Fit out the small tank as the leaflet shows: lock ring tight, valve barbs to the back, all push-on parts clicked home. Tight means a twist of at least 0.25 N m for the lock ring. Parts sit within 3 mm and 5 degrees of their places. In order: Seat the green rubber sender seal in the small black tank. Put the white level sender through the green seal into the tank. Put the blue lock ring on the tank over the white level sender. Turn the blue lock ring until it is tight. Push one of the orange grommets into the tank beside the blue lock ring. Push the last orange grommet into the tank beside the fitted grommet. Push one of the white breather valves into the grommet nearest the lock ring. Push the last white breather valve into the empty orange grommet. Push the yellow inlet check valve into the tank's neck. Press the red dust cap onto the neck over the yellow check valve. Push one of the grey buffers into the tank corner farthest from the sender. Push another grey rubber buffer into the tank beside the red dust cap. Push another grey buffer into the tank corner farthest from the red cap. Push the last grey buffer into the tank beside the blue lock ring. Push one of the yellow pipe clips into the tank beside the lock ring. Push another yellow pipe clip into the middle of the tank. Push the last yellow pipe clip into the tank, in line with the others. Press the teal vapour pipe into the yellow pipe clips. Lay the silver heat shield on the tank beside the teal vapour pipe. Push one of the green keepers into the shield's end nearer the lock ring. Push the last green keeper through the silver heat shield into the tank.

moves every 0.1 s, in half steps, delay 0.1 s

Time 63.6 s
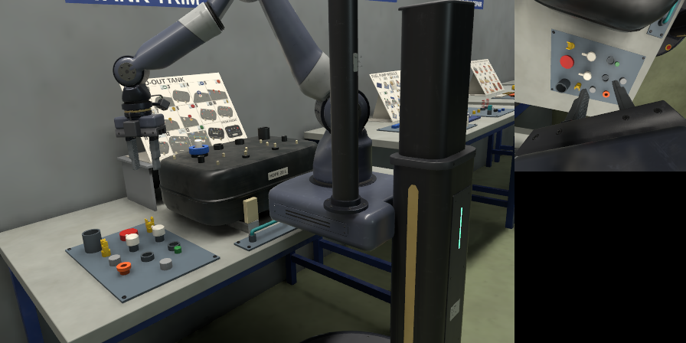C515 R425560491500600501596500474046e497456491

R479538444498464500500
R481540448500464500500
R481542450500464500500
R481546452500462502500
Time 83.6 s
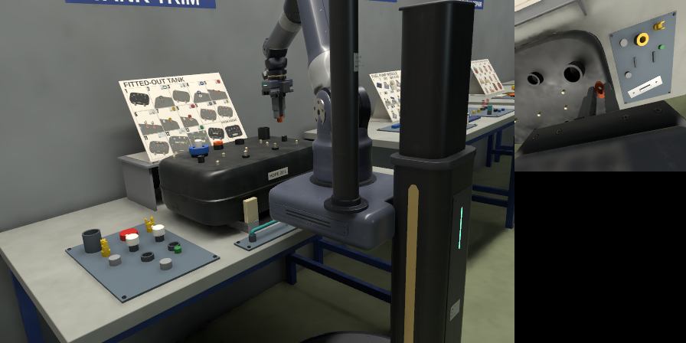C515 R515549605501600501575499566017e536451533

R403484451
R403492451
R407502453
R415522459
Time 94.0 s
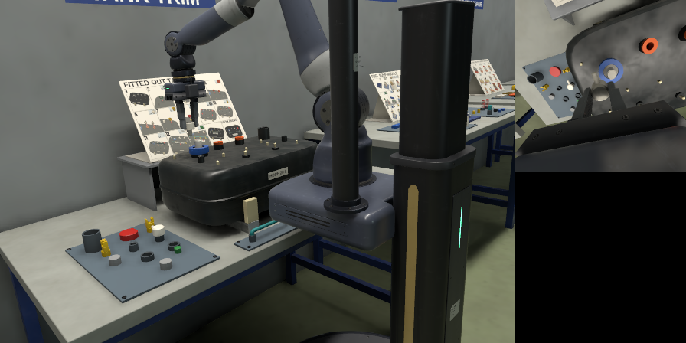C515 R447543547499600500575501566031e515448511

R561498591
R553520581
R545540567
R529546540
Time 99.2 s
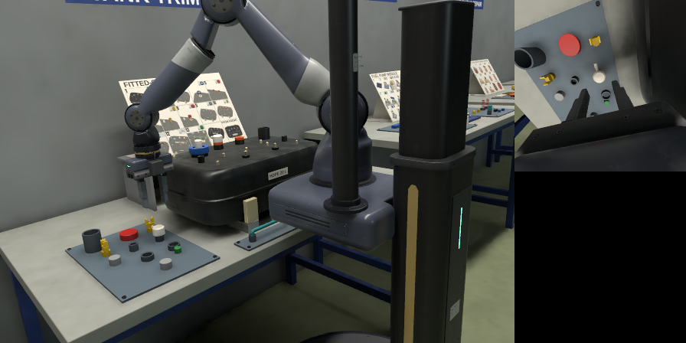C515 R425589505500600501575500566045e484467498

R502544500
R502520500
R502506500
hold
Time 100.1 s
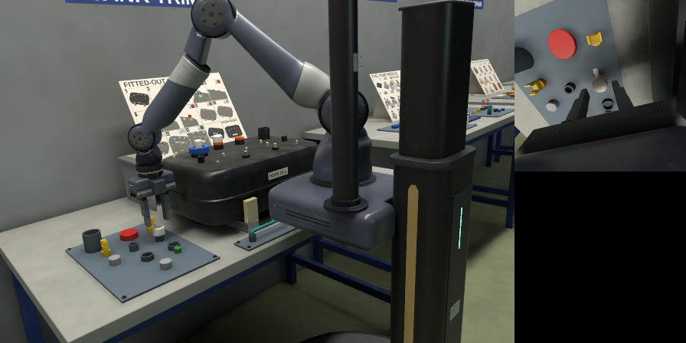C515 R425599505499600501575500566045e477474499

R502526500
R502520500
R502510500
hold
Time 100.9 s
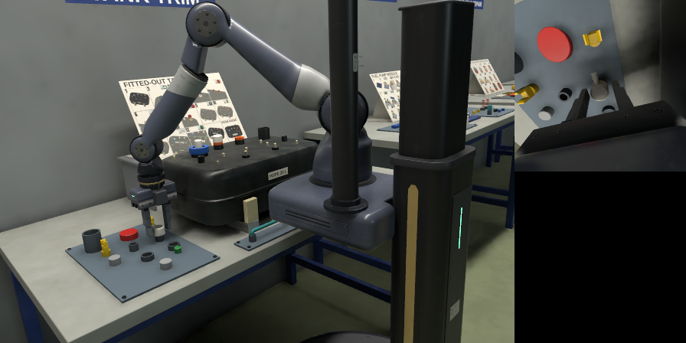C515 R425606505499600501575500566043e474478499

R502498500500500500466
hold
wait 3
R502480500
R502456500
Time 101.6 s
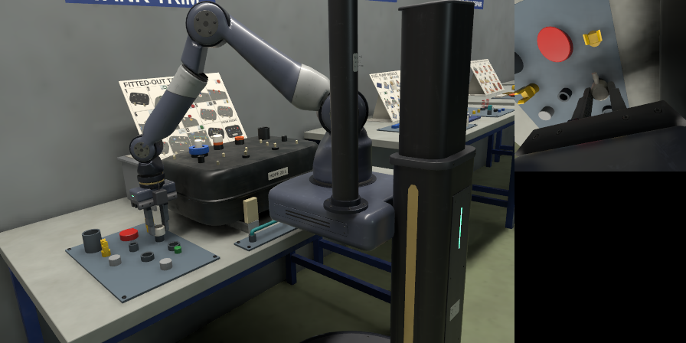C515 R425606505499600501575500566031e474478499

R502428502
R502408502
R506396506
R510390514
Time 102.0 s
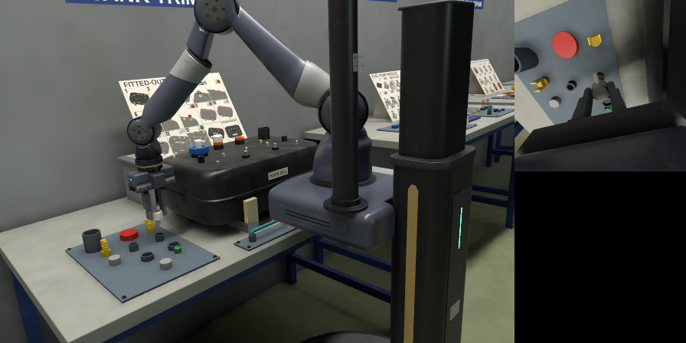C515 R425593505499600501575500566031e481470499

R516394524
R522396532
R529402542
R535410550
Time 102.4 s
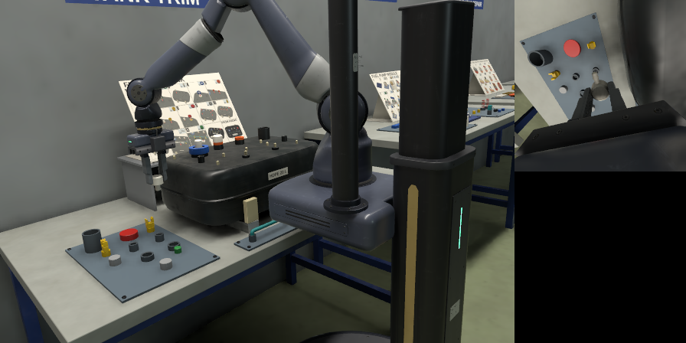C515 R428569510499600501575500566031e494458500

R541420559
R547428569
R553438577
R555450581
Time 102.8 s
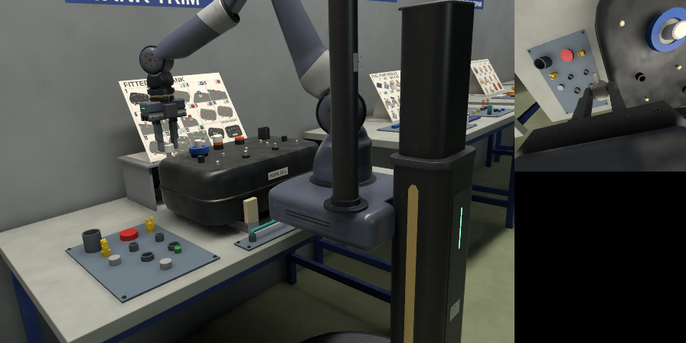C515 R436552522499600500575500566031e508450503

R557460585
R559466589
R561474589
R561482591
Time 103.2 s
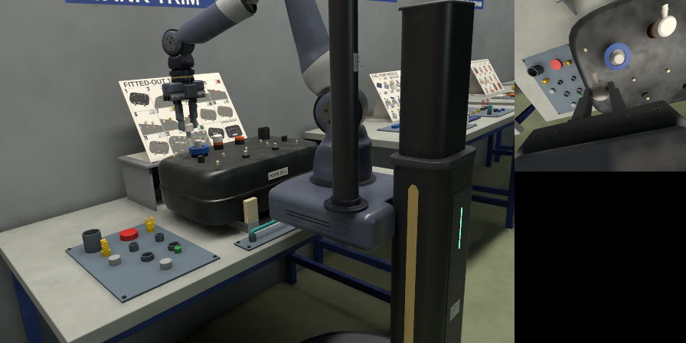C515 R449542540499600500575500566031e518447507

R563486593
R561488591
R561492591502502498500
R561498591
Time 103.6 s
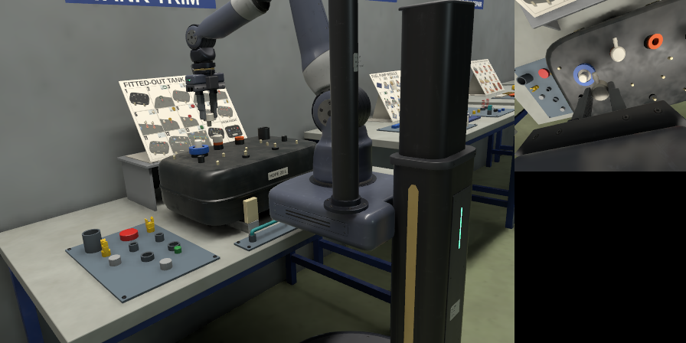C515 R462539560499600500575500566031e523446512

R559506591
R559514587
R553534577
R543550561
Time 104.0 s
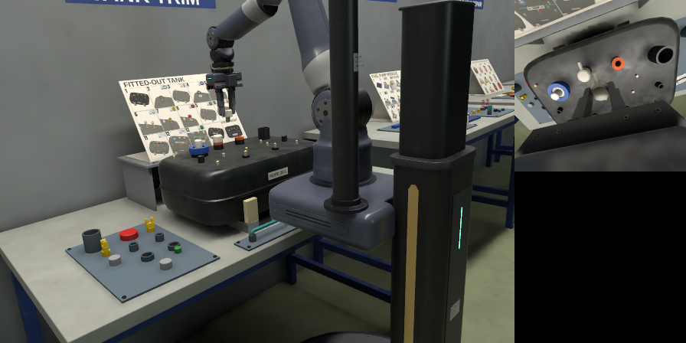C515 R476540580500600501575499566031e525448520

R525550538
R510540514
R502524500
hold
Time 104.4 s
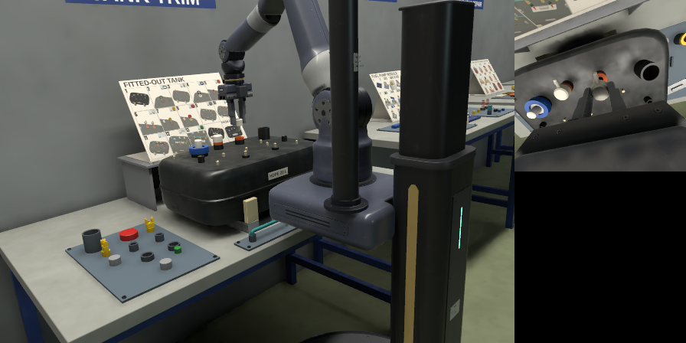C515 R482550589500600501575499566031e523451527

hold
R502498500
R502500500
R502508500
R500518500
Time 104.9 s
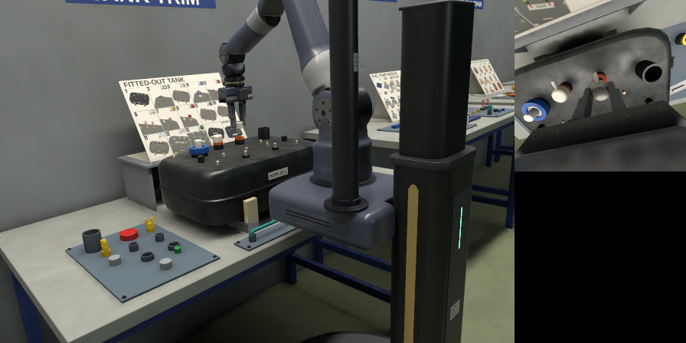C515 R482551589500600501575499566031e523451527

R500522500500498502500
R502524498
R502524498500500500500
R502530498
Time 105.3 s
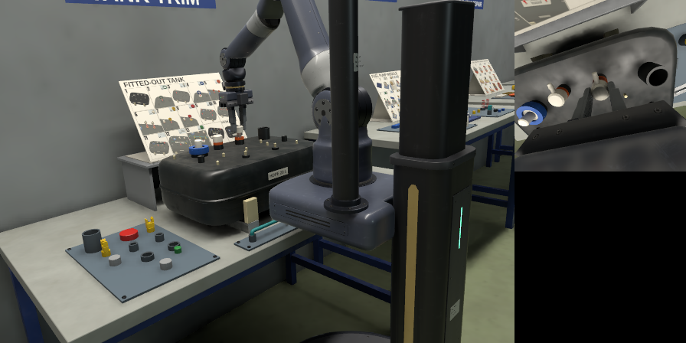C515 R482555589500600501575499566031e522452529

R502528500
R502526500
R502524500
hold
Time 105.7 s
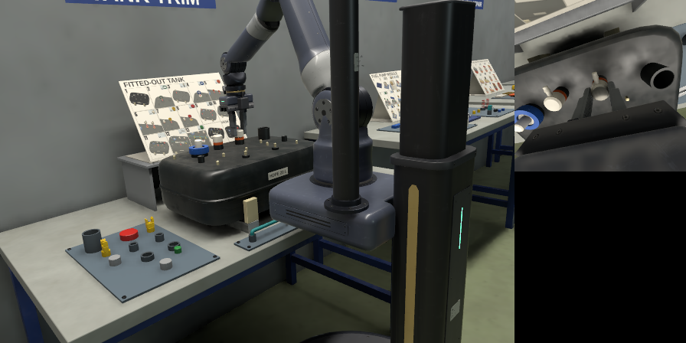C515 R482559589500600501575499566031e521453530

R502504500
R502494500
R502492500
hold
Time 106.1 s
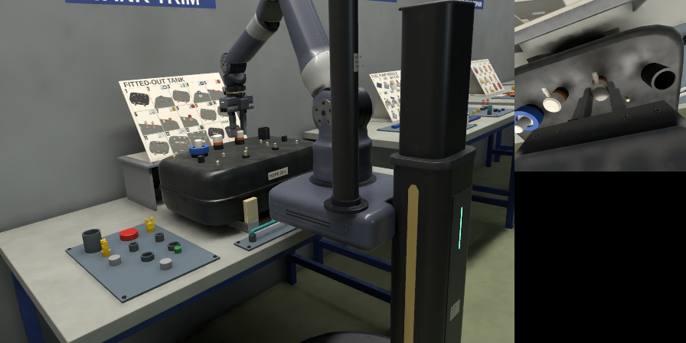C515 R482559589500600501575499566031e521453530

hold
R502494500500500500514
R502496500
R502500500
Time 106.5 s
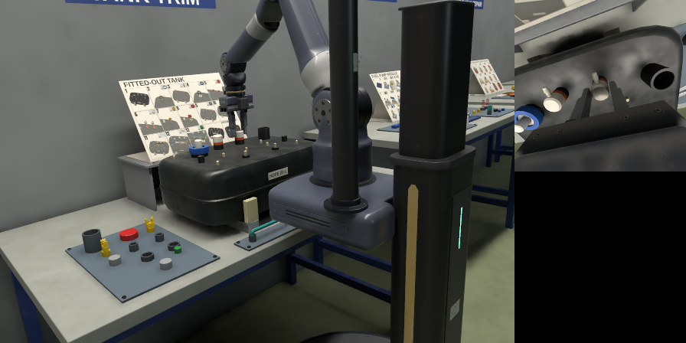C515 R482559589500600501575499566040e521453530

hold
R500498498
R502492498
R502478498
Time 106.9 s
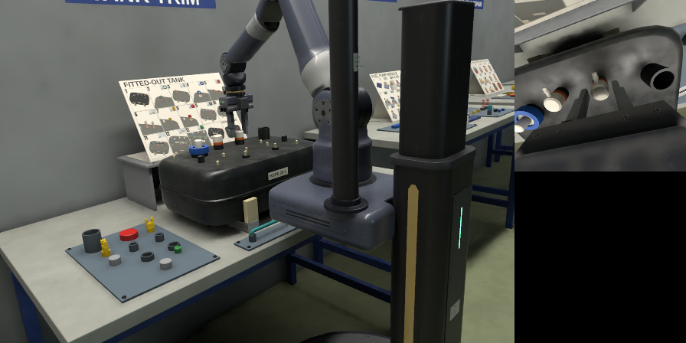C515 R481558589500600501575499566045e521453530

R504462502
R514442512
R530432524500500500512
R553452543
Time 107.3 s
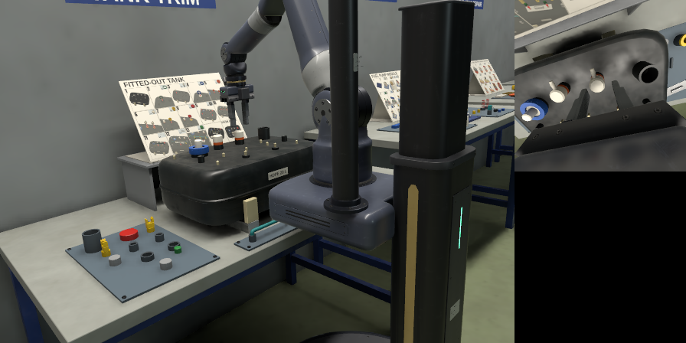C515 R483551590500600501575499566045e524451528

R571482559
R581504567
R581516569
R579524567
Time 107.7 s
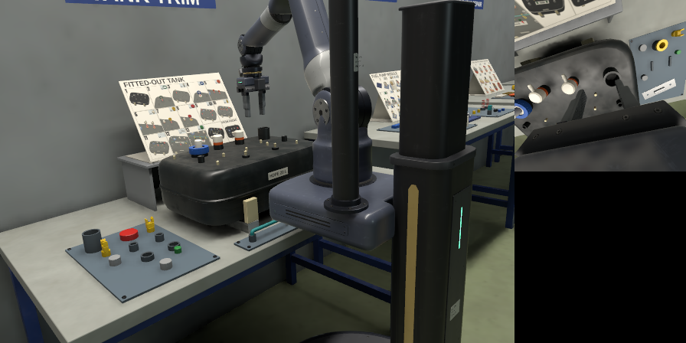C515 R499546603500600501575500566057e529451531

R579530565
R577532565
R577536565
R573542561
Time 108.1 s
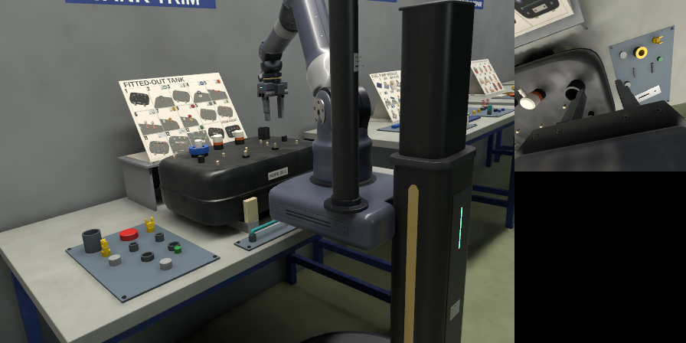C515 R516552618500600501575500566057e534456542

R571548559
R569554557
R567562555
R559570549
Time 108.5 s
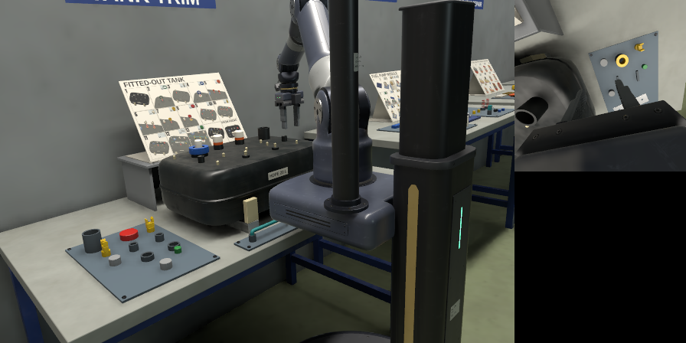C515 R530562629500600501575500566057e539465554

R553578545
R543586537
R534592528
R522592518
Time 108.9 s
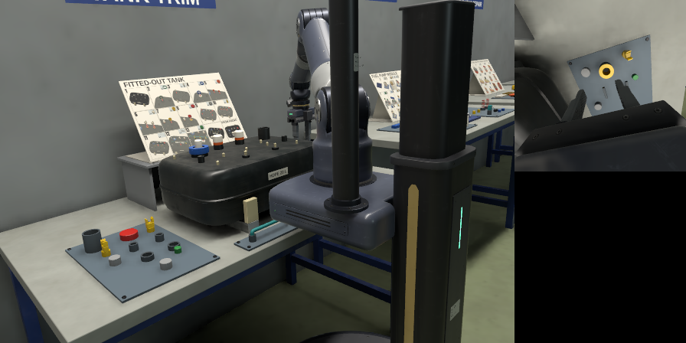C515 R542582640500600500575500566057e544478566

R514588510
R506570504
R502546500
R500520498
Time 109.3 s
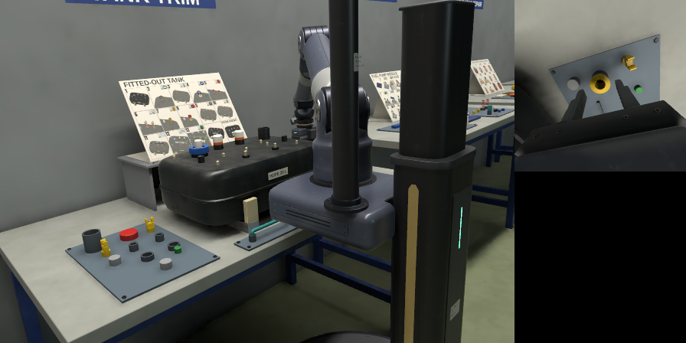C515 R545599642500600501575499566057e546490573

hold
hold
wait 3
R498498498
hold
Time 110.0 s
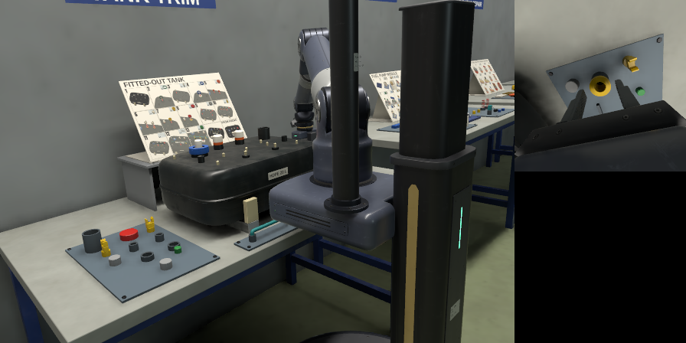C515 R545601642500600501575499566057e545491574

hold
hold
R502506496
R502514496
R502518496
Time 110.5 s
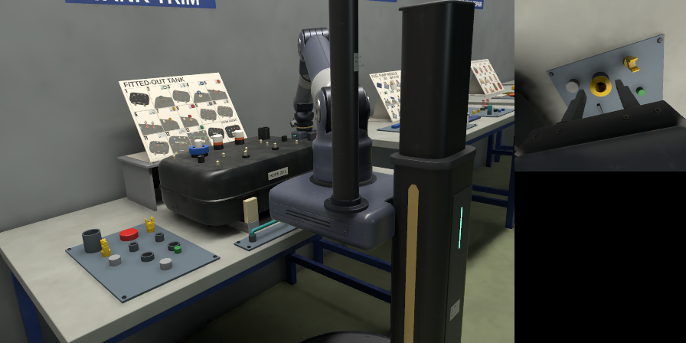C515 R545601642500600501575499566057e545491574

R502516498
hold
R500502500
R500498500500500500460
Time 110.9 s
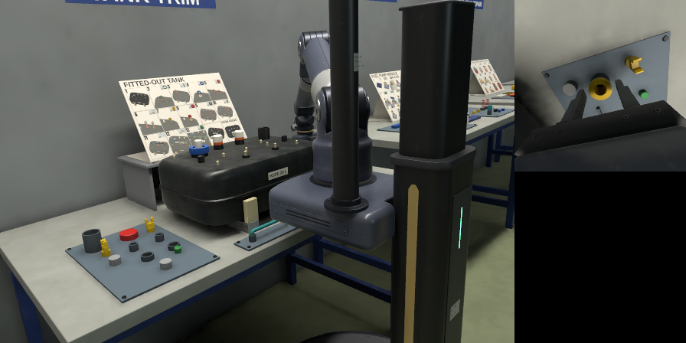C515 R545604642500600501575499566057e545493575

R500498498500500500460
R500498498500500500460
R500498498500500500460
R500498498500500500490
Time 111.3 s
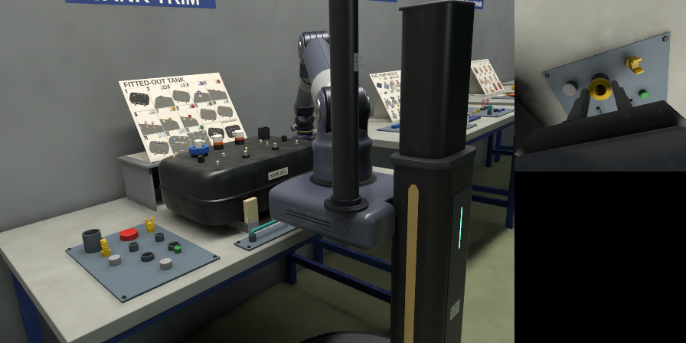C515 R545605642500600501575499566043e545493575

R500498498500500500490
R500498498500500500490
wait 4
R500478500
R500454500
R500426498
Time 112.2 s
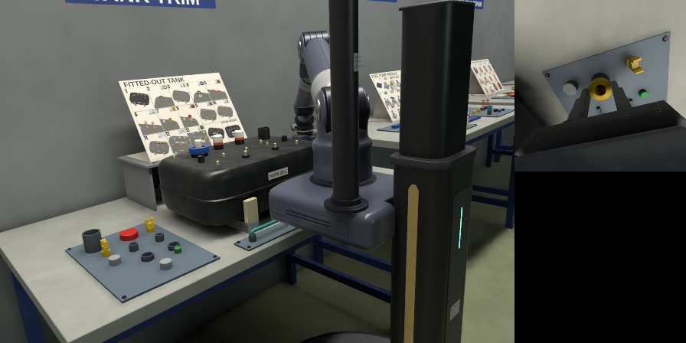C515 R545603642500600501575499566041e545493575

R498408496
R494396490
R488394486
R480392478
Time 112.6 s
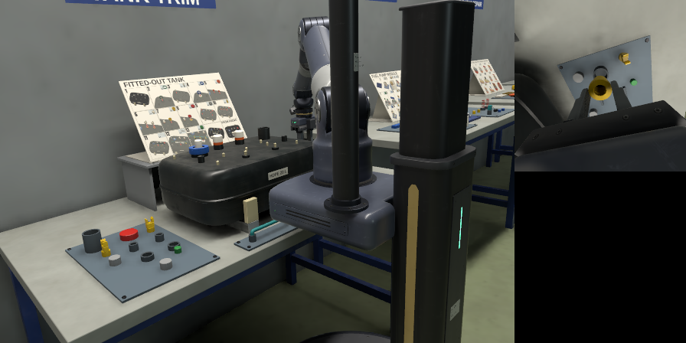C515 R545588642500600501575499566041e545482569

R470396470
R459406461
R451412453500502500500
R443422445
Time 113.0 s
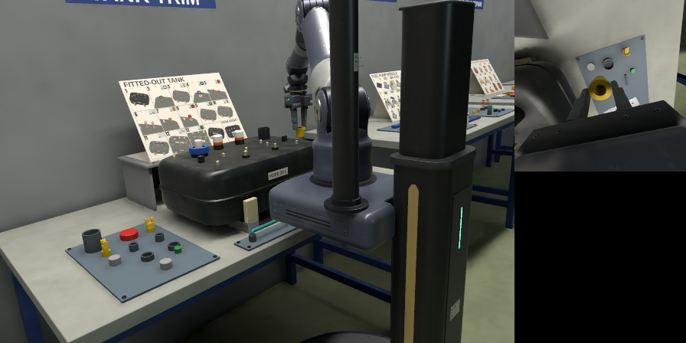C515 R538563636501600501575499566041e542469558

R439432441
R433438435
R431446433
R427452431
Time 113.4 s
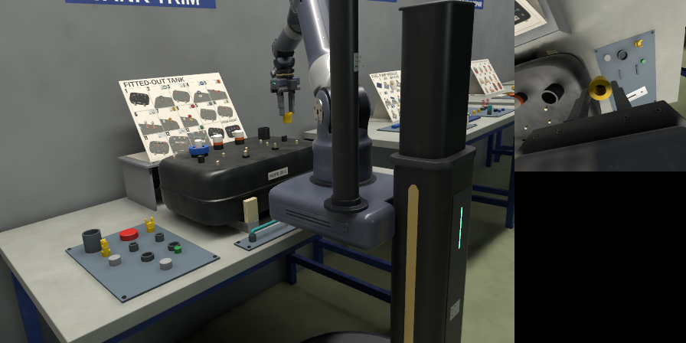C515 R526549625501600501576499565041e538458545

R427462431
R429484433
R437506439
R461524463
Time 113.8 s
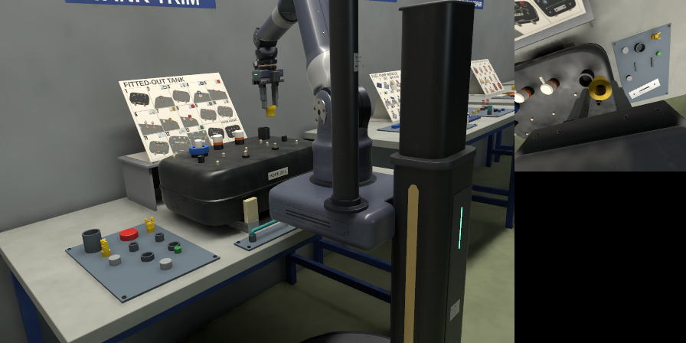C515 R510540611501600501576499565041e533451533

R486532484
R498524496
hold
hold
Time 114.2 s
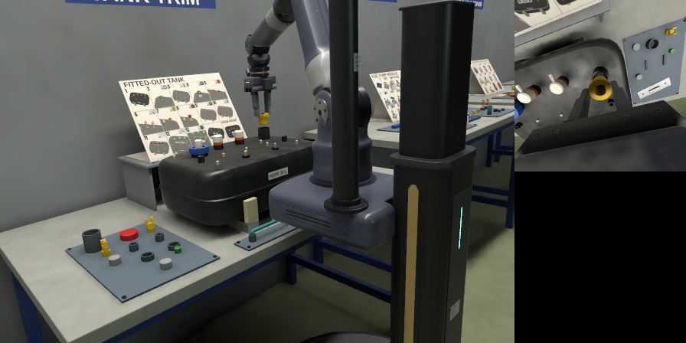C515 R503546604500600501576499566041e531451532

hold
hold
R502498500
R504500500
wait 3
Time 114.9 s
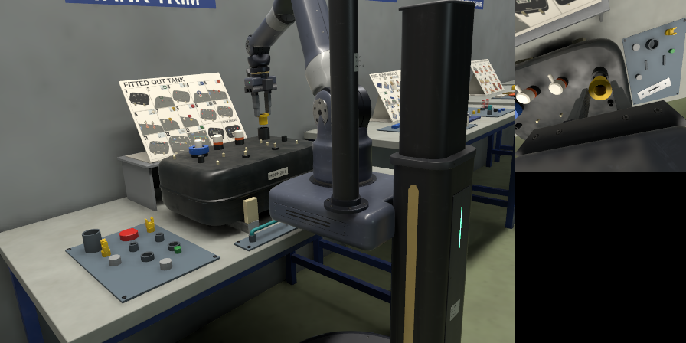C515 R503546604500600501576499566041e531451532

R500508500
R500518500
R500526500
R502526498
R502528498
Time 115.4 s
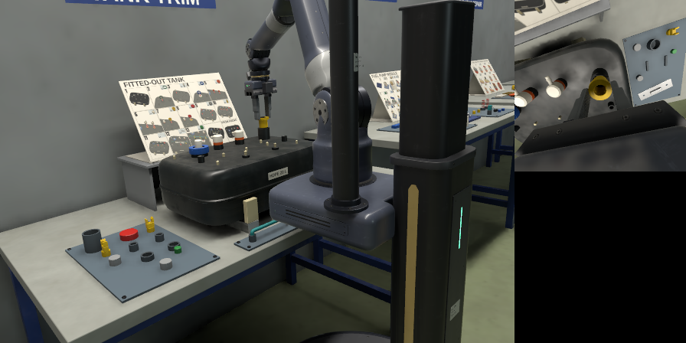C515 R503549604500600501576499566041e531452534

R500526500
R500524500
R502520498
R502510498
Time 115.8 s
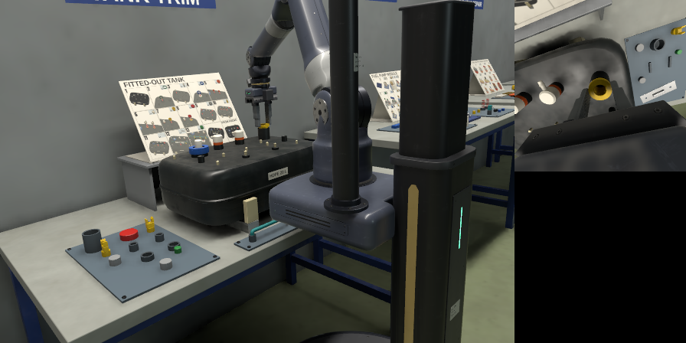C515 R503555604500600501576499566041e530454536

hold
hold
R502506498500500500513
hold
hold
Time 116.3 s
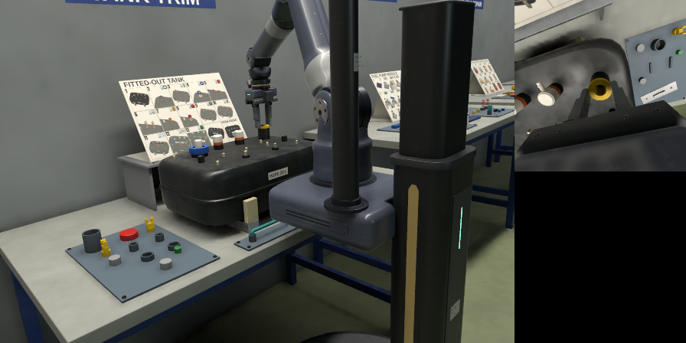C515 R503556604500600501576499566041e530454536

hold
hold
R500494500
R500484500
R502470500
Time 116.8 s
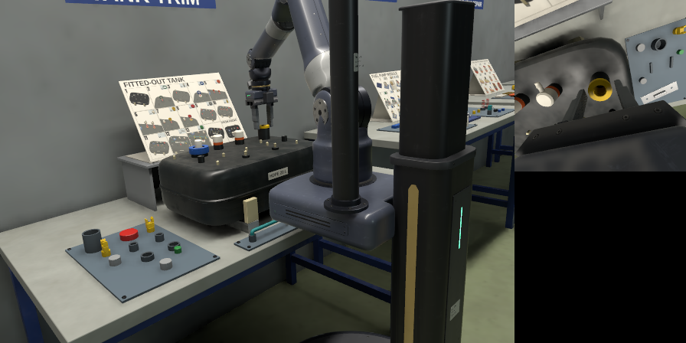C515 R503556604500600501576499566054e530454536

R492456490500498500500
R476442474500494500500
R455444457500492500510
R437458441500490500500
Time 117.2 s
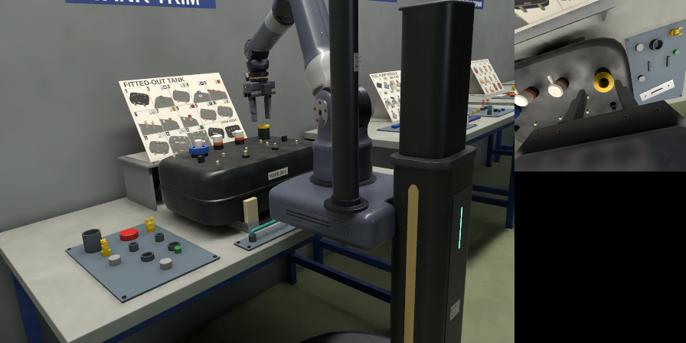C515 R501548602500600501574499567054e530451532

R427478433500490500500
R423490431500492500500
R421496429498492500500
R425500429498490500500
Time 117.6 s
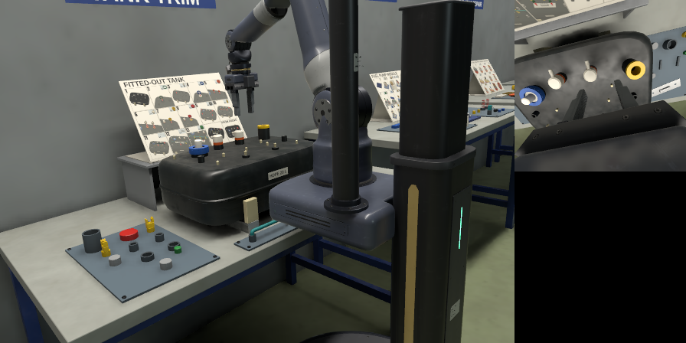C515 R485542588500600502569499572056e527448523

R423504427500490502500
R423508429500490502500
R423510431498490500500
R423512429498490500500
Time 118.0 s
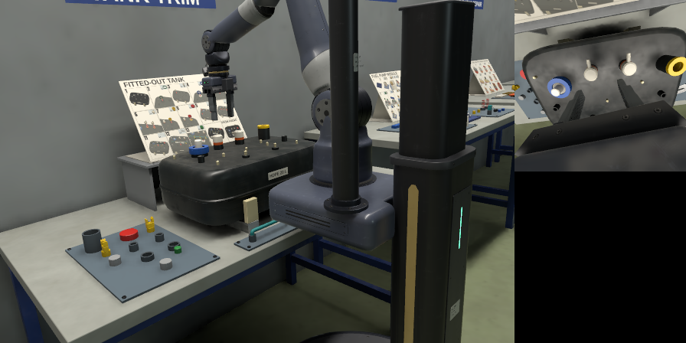C515 R468542573500600502564499577064e522448518

R425512431500492502500
R425514431500492502500
R423516431500490502500
R423518429498490502500
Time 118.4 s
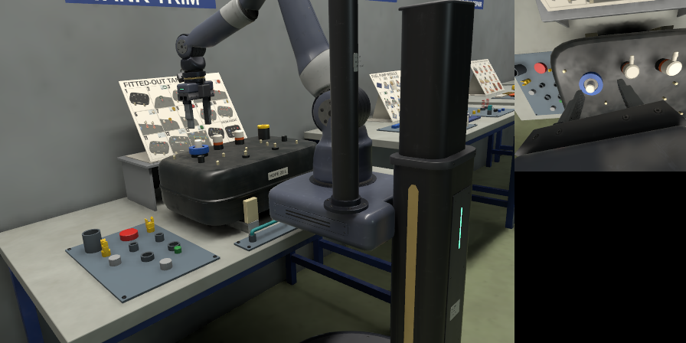C515 R451545558500600501559499581064e514450515

R425524431498490500500
R427528433500490500500
R429532433500490502500
R429536435500492502500
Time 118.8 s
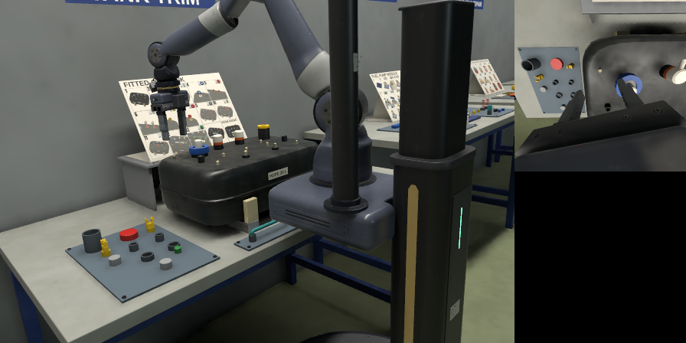C515 R436550545500600501553499585064e503454512

R431544437498492502500
R435550441498490502500
R439556443500490502500
R441566445500490502500
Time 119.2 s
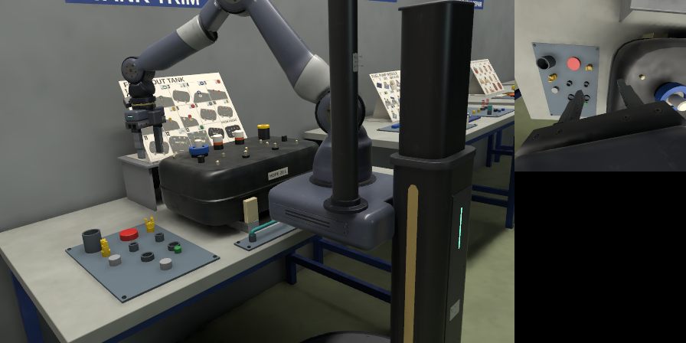C515 R420559531500600501548499588064e491462508

R449574453500490500500
R457582459500492500500
R466588466500492502500
R474594474498490502500
